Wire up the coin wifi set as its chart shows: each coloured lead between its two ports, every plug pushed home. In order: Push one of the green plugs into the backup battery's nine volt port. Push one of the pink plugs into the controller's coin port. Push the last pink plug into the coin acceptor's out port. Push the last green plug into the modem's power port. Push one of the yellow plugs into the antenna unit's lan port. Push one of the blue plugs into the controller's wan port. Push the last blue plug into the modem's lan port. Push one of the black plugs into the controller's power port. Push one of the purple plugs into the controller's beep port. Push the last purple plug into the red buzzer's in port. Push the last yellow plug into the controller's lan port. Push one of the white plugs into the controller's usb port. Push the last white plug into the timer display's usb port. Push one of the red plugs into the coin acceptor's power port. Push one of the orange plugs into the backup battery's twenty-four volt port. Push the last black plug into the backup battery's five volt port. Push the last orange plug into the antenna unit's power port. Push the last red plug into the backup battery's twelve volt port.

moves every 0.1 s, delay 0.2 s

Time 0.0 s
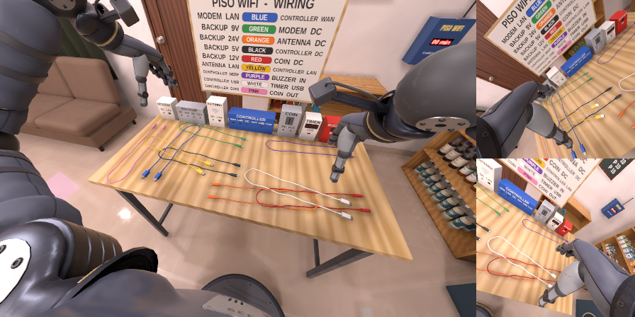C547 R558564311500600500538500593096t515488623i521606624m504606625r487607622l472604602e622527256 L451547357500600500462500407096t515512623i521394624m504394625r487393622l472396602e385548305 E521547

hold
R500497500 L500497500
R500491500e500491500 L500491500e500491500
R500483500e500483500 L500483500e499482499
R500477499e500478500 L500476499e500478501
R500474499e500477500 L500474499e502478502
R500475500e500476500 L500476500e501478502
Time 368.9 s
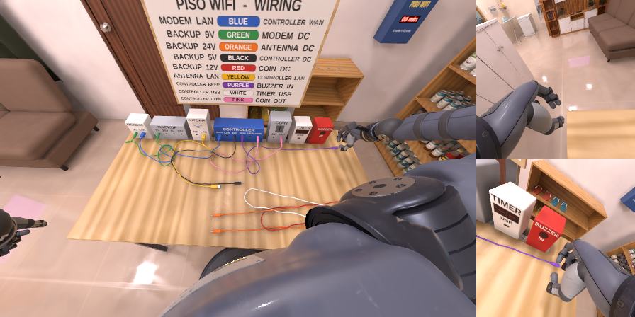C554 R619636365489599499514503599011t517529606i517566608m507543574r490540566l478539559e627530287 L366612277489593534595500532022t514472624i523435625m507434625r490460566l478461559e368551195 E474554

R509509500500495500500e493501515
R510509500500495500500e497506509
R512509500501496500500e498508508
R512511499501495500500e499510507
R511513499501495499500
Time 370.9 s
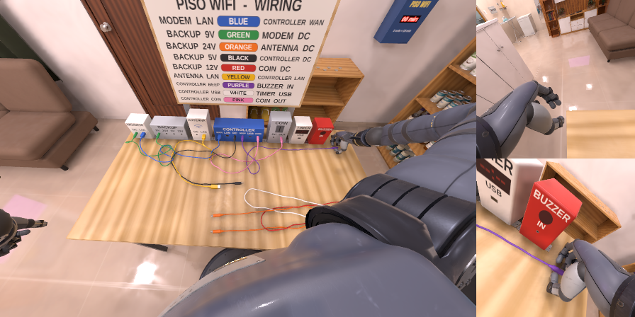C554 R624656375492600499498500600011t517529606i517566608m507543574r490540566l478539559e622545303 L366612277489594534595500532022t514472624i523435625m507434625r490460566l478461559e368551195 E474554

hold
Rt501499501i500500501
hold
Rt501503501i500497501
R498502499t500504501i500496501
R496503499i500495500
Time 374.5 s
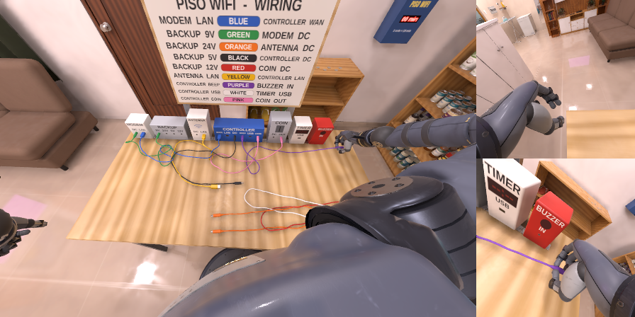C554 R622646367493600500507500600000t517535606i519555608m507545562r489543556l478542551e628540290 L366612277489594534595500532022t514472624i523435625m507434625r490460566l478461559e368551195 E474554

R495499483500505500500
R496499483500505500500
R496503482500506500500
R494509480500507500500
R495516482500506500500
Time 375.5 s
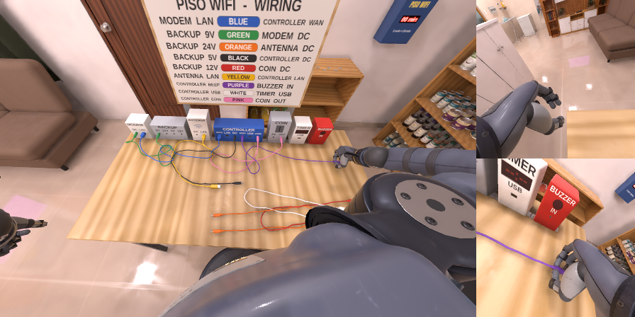C554 R617655352493600502523500597000t517535606i519555608m507545562r489543556l478542551e633550274 L366612277489593534595500532022t514472624i523435625m507434625r490460566l478461559e368551196 E474554

hold
hold
hold
Rt501506497i501494496
Rt500501500i500499500
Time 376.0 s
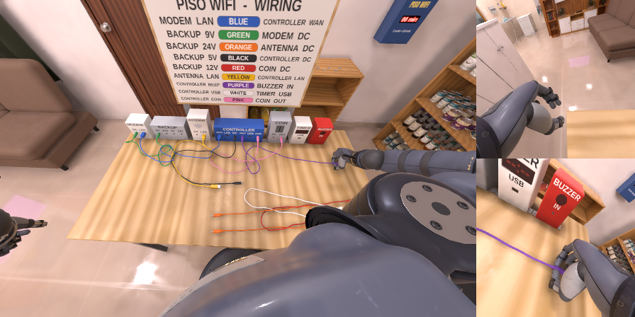C554 R617657352493600502523500597000t517535606i519555608m507545562r489543556l478542551e632551275 L366612277489593534595500532022t514472624i523435625m507434625r490460566l478461559e368551195 E474554

Rt500499500i500501500
Rt500497501i500502500
Rt500496500i500503500
Rt500493500i499509500m500499502r500499502l500500501
Rt501493500i499510500m500499507r500498504l501498503
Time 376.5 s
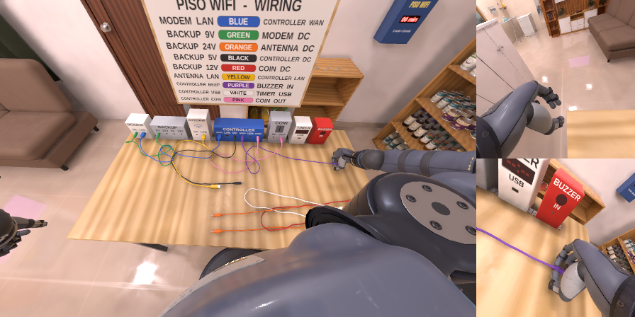C554 R617657352493600502523500597004t516532606i519558607m507545562r489543556l478542551e632551275 L366612277489593534595500532022t514472624i523435625m507434625r490460566l478461559e368551195 E474554

Rt501494500i499509500m500499508r501497505l501498505
Rt501496500i499505500m500499507r500499506l500499503
Rt500500501i499500500m499500506r500499507l500499505
Rt500505499i500495499m500500502r500500503l501500503
Rt501510497i502490497m500500498r500501499l501500500
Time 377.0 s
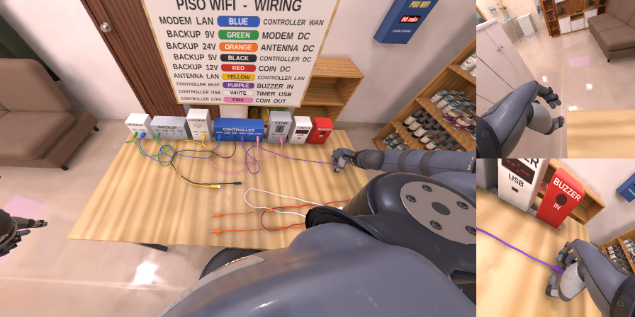C554 R617657352493600502523500597016t517524606i517568607m507543571r490540562l478540556e632551275 L366612277489593534595500532022t514472624i523435625m507434625r490460566l478461559e368551195 E474554

Rt501512496i502489496r500500497l501501497
Rt501508498i501493498m500500497r500500497
Rt499495502i498507503m500500502r500500502l500499503
Rt499492504i498508504r500500502l500498503
R500499500t499492503i498508503r500500502
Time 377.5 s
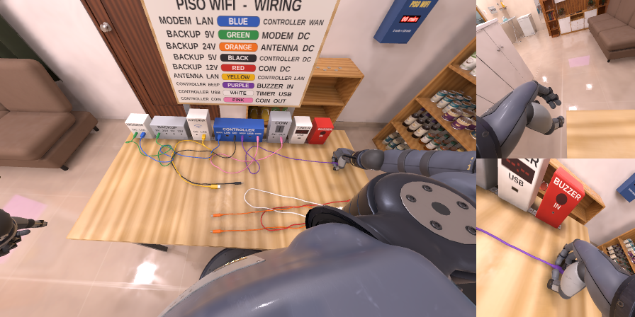C554 R617657352493600502523500597001t518535604i519559605m506543570r490540562l479540555e632551275 L366612277489593534595500532022t514472624i523435625m507434625r490460566l478461559e368551195 E474554

R500495500t500497501i499503501m500500502r500500502l500500501
R500491500500502500500i500501500
R500487500500505500500t500501500i500499500
R499488499500508501500
R499492500500513501500t500501500
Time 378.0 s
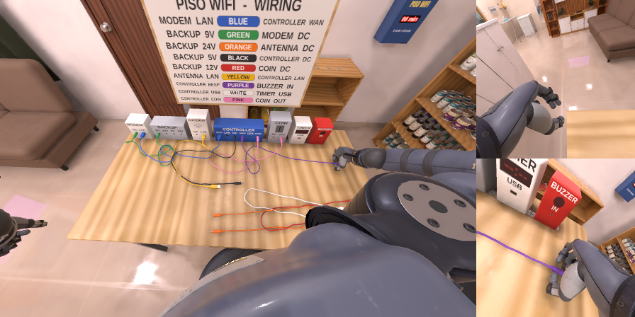C554 R617655352493600502525500597012t517527606i517567608m507543574r490540566l478538559e632550274 L366612277489593534595500532022t514472624i523435625m507434625r490460566l478461559e368551195 E474554

R499495500500516500500
R499497500500518500500
R499499500500519500500
R498499500500519501500e499507503
R498499500500519501500
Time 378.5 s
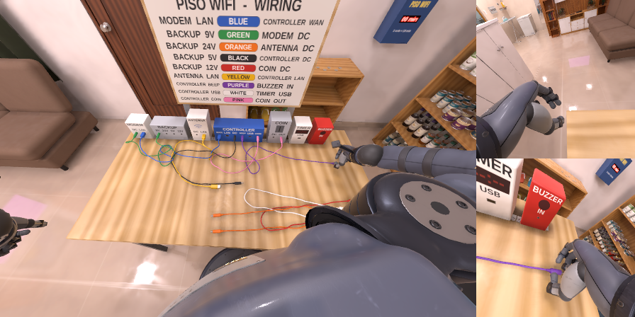C554 R616651352492600504550500587011t517528607i517566608m507543574r490540566l478538559e633550273 L366612277489593534595500532022t514472624i523435625m507434625r490460566l478461559e368551195 E474554

R498499500500518500500e498500513
R498499500500518500500
R499499500500519500500e497496518
R498498500500519500500
R498499500500519500500
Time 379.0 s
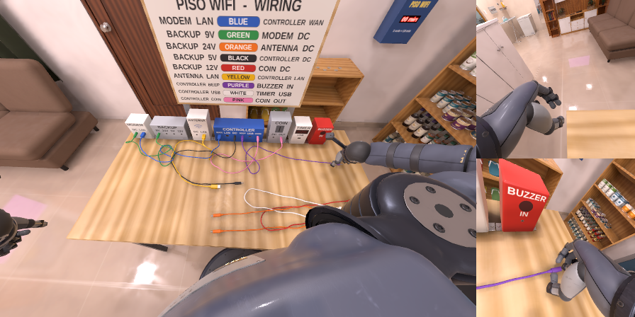C554 R616651352493600507576501565011t517528607i517566608m507543574r490540566l478538559e632552278 L366612277489594534595500532022t514472624i523435625m507434625r490460566l478461559e368551195 E474554

R498498500501519500500e495500518
R499498500500518500500
R498499500500518500500
R498499501500519500500
R498499501500519500500
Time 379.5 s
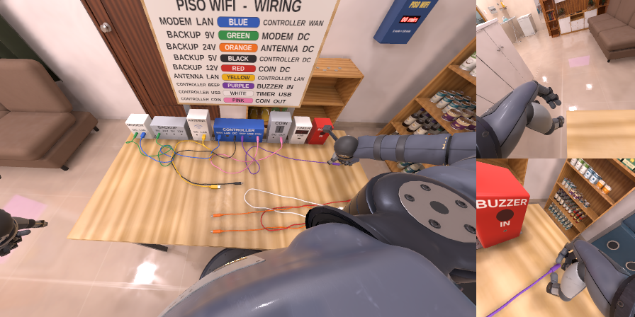C554 R615650352496599510595501531011t517528607i517566608m507543574r490540566l478538559e629552288 L366613277489593534595500532022t514472624i523435625m507434625r490460566l478461559e368551195 E474554

R498499501500519500500
R498498500500519500500
R499498500501518499500
R498499500501518500500
R498499500500519500500
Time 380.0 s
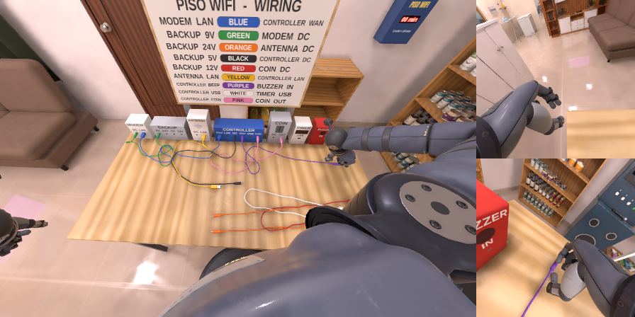C554 R614649353499599511600501500011t517528607i517566608m507543574r490540566l478538559e626553295 L366613277489593534595500532022t514472624i523435625m507434625r490460566l478461559e368551195 E474554

R498498501500519500500
R499499501500519500500
R499499500500519500500
R498498500500518500500
R498498500500518499500
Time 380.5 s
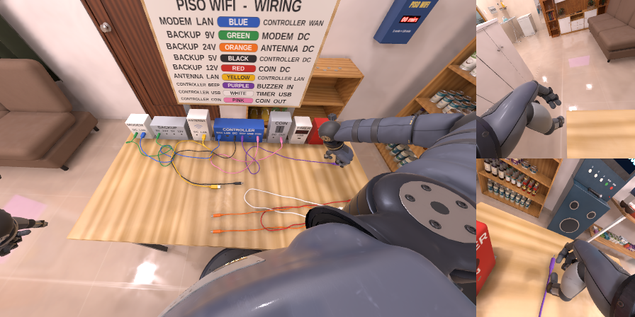C554 R613649353504599512594501466011t517528607i517566608m507543574r490540566l478538559e623554302 L366613277489593534595500532022t514472624i523435625m507434625r490460566l478461559e368551195 E474554

R498499500500519499500
R498499501500519500500
R498498501500519500500
R499498501501518500500
R499499500500518499500
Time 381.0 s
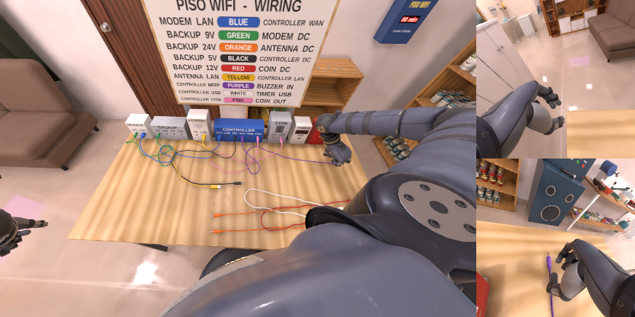C554 R613648353508599510577500436011t517528607i517566608m507543574r490540566l478538559e619555307 L366613277489593534595500532022t514472624i523435625m507434625r490460566l478461559e368551195 E474554

R499499500500519499500
R498499501500519500500
R498498501500519500500
R498498501500519499500
R499498501500518499500
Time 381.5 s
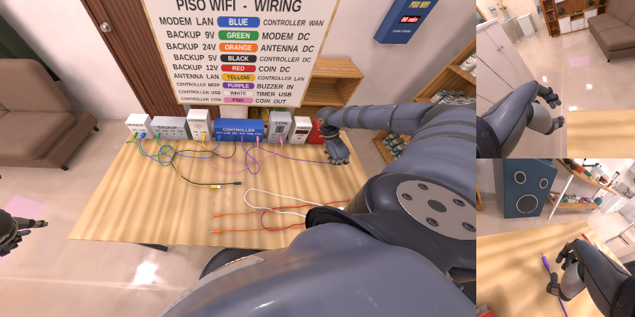C554 R612647353513599506547500412011t517528607i517566608m507543574r490540566l478538559e615556312 L366613277489593534595500532022t514472624i523435625m507434625r490460566l478461559e368551195 E474554

R499499501500518500500
R498499501501519500500
R498499501501519499500
R499498501500519499500
R499498500500519500500
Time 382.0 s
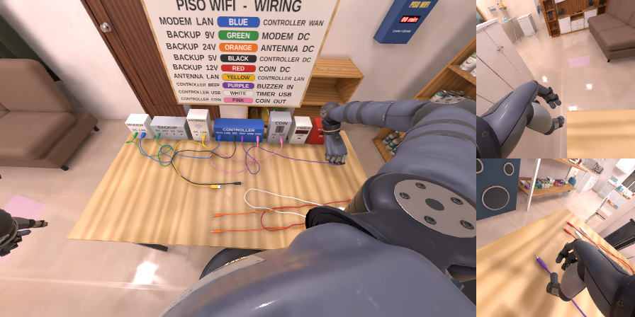C554 R611646354515599503518500402011t517528607i517566608m507543574r490540566l478538559e613557314 L366613277489593534595500532022t514472624i523435625m507434625r490460566l478461559e368551195 E474554

R499499501500518500500
R499499501500517499500
R499499501500515499500
R500499500500511500500
R500499500500506500500
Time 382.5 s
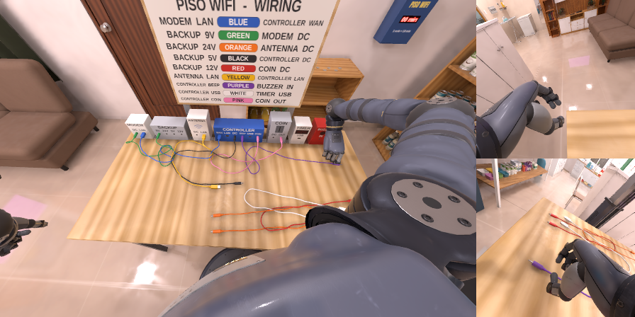C554 R610646354517599497485500401011t517528607i517566608m507543574r490540566l478538559e612558316 L366613277489593534595500532022t514472624i523435625m507434625r490460566l478461559e368551195 E474554

R500500500500503500500
hold
R500500500
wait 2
R506505498500499500500
R511512497500497500500
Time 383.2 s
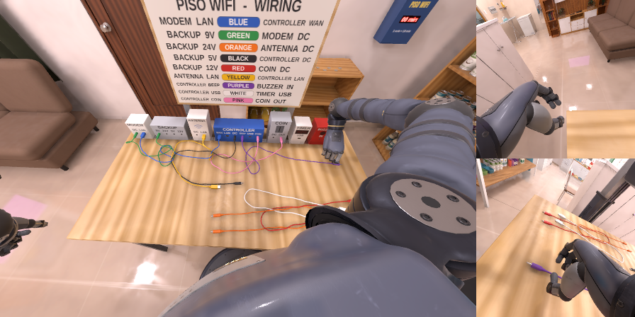C554 R610646354516599496476500403011t517528607i517566608m507543574r490540566l478538559e612559316 L366613277489593534595500532022t514472624i523435625m507434625r490460566l478461559e368551195 E474554

R515518496500497500500
R515520496500497500500
R510518497e494503505
R504515499e494504504
R500511500e495505504
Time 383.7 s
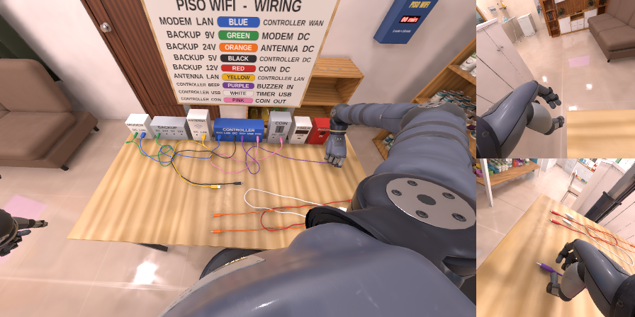C554 R616652352516599496480500402011t517528607i517566608m507543574r490540566l478538559e611561316 L366613277489593534595500532022t514472624i523435625m507434625r490460566l478461559e368551195 E474554

R500509499
R500505500
hold
hold
hold
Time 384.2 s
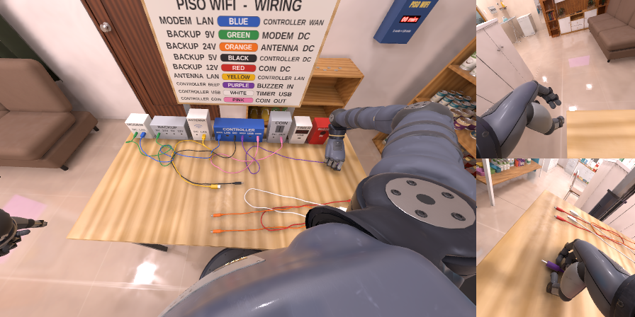C554 R617657352517599497480500402011t517528606i517566608m507543574r490540566l478538559e609563319 L366612277489593534595500532022t514472624i523435625m507434625r490460566l478461559e369551196 E474554

Rt500504500i500495500
hold
hold
Rt500503500i500495500
hold
Ri500495501
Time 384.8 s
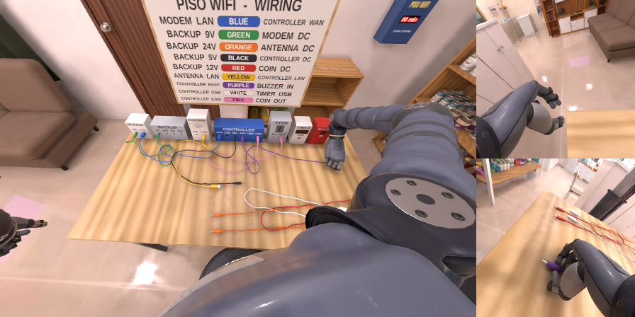C554 R617657352516599497480500402005t517532606i518561607m507543574r490540566l478538559e609563319 L366612277489593534595500532022t514472624i523435625m507434625r490460566l478461559e369551196 E474554

Rt500502501i500496501
Rt500499500i500499500
Rt500502499i500498499m500500499r500500499
Rt501505497i501495497m500500497r500500497l501501498
Rt501507497i501494497l501501497
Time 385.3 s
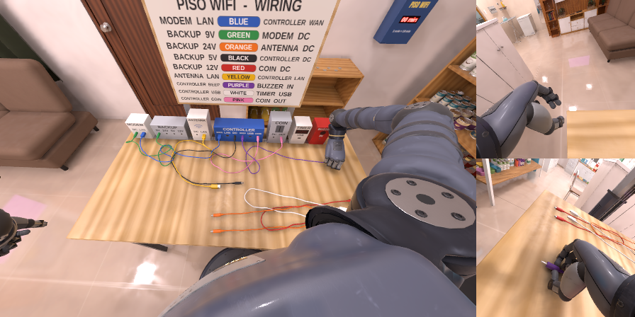C554 R617657352516599497480500402002t517533606i518557608m507543574r490540566l478538559e609562319 L366612277489593534595500532022t514472624i523435625m507434625r490460566l478461559e369551196 E474554

Rm500500497r500500497
Rt500506498i501493497m500500497r500500497l501500498
Rm500500497r500500497l501500498
Rm500500497r500500497l500500498
hold
Rm500500497r500501497l500500498
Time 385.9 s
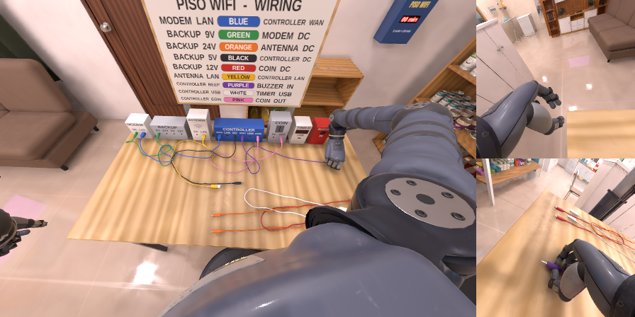C554 R617657352516599496480500402000t518535605i519556607m507543569r490540561l479539555e608563319 L366612277489593534595500532022t514472624i523435625m507434625r490460566l478461559e368551196 E474554

R500499500t501509496i502490496m500500497l500501498
R500496500t501510495i502490495
R500490500500499500500t501509496i502491495m500501498r499501498l500501499
R500483500500497500500t501506498i501494497l500501499
R498481500500494500500t501505499i500495498r500501499l500501499
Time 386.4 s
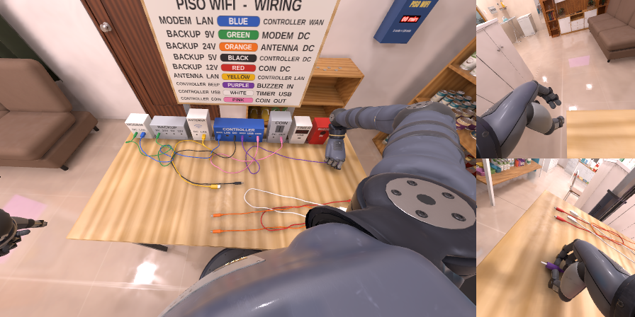C554 R617655352516599497481500402000t517535605i519556608m507544564r490541557l478540552e609561318 L366612277489594534595500532022t514472624i523435625m507434625r490460566l478461559e368551195 E474554

R497485499500490499500t501505498m500501499r500501499l500501499
R496490499500486499500
R495493499500483499500
R495494500500481498500
R495494499500481498500
